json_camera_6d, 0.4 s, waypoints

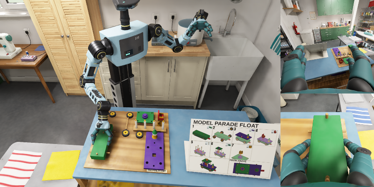R -234 297 1037, -4 100 -5, -100 -4 9, 74, tips 19 -45 131, 19 45 132, -19 45 132, -19 -45 132. L 383 -391 1090, -26 76 -59, -95 -11 29, 112, tips 19 66 131, 19 -66 131, -19 -66 131, -19 66 131. Base. Camera 945, -4 -75 -66
{"right": {"position": [-0.234, 0.297, 1.037], "rotation": [-0.085, -0.050, -0.995, -0.995, -0.040, 0.087], "gripper": 0.074, "thumb": [0.019, -0.045, 0.131], "index": [0.019, 0.045, 0.132], "middle": [-0.019, 0.045, 0.132], "ring": [-0.019, -0.045, 0.132]}, "left": {"position": [0.383, -0.391, 1.090], "rotation": [-0.155, -0.641, -0.752, -0.952, -0.107, 0.287], "gripper": 0.112, "thumb": [0.019, 0.066, 0.131], "index": [0.019, -0.066, 0.131], "middle": [-0.019, -0.066, 0.131], "ring": [-0.019, 0.066, 0.131]}, "base": [0.000, 0.000, 0.000]}

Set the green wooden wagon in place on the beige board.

{"right": {"position": [-0.234, 0.297, 1.038], "rotation": [-0.085, -0.047, -0.995, -0.995, -0.040, 0.087], "gripper": 0.088, "thumb": [0.019, -0.055, 0.131], "index": [0.019, 0.054, 0.132], "middle": [-0.019, 0.054, 0.132], "ring": [-0.019, -0.054, 0.131]}, "left": {"position": [0.383, -0.391, 1.090], "rotation": [-0.156, -0.641, -0.752, -0.952, -0.106, 0.287], "gripper": 0.112, "thumb": [0.019, 0.066, 0.131], "index": [0.019, -0.066, 0.131], "middle": [-0.019, -0.066, 0.131], "ring": [-0.019, 0.066, 0.131]}, "base": [0.000, 0.000, 0.000]}
